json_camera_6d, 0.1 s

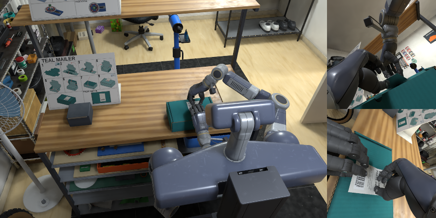R 178 -29 1388, 9 71 70, -98 -7 20, 15, tips 17 31 124, 21 60 126, 4 61 126, -13 63 121, -27 65 109. L 180 5 1318, -17 -49 86, 6 86 50, 25, tips 16 -23 125, 21 -63 125, 4 -63 126, -12 -64 121, -27 -66 109. Base. Camera 1926, -2 -71 -71
{"right": {"position": [0.178, -0.029, 1.388], "rotation": [-0.185, 0.700, -0.690, -0.978, -0.066, 0.196], "gripper": 0.015, "thumb": [0.017, 0.031, 0.124], "index": [0.021, 0.060, 0.126], "middle": [0.004, 0.061, 0.126], "ring": [-0.013, 0.063, 0.121], "little": [-0.027, 0.065, 0.109]}, "left": {"position": [0.180, 0.005, 1.318], "rotation": [0.983, -0.141, 0.119, 0.063, 0.862, 0.503], "gripper": 0.025, "thumb": [0.016, -0.023, 0.125], "index": [0.021, -0.063, 0.125], "middle": [0.004, -0.063, 0.126], "ring": [-0.012, -0.064, 0.121], "little": [-0.027, -0.066, 0.109]}, "base": [0.000, 0.000, 0.000]}

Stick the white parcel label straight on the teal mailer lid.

{"right": {"position": [0.180, -0.022, 1.394], "rotation": [-0.187, 0.697, -0.692, -0.977, -0.055, 0.208], "gripper": 0.023, "thumb": [0.018, 0.030, 0.125], "index": [0.021, 0.071, 0.127], "middle": [0.004, 0.066, 0.128], "ring": [-0.013, 0.063, 0.121], "little": [-0.027, 0.065, 0.109]}, "left": {"position": [0.182, 0.010, 1.310], "rotation": [0.983, -0.140, 0.117, 0.063, 0.862, 0.504], "gripper": 0.011, "thumb": [0.016, -0.028, 0.124], "index": [0.021, -0.063, 0.125], "middle": [0.004, -0.063, 0.126], "ring": [-0.012, -0.064, 0.121], "little": [-0.027, -0.065, 0.109]}, "base": [0.000, 0.000, 0.000]}
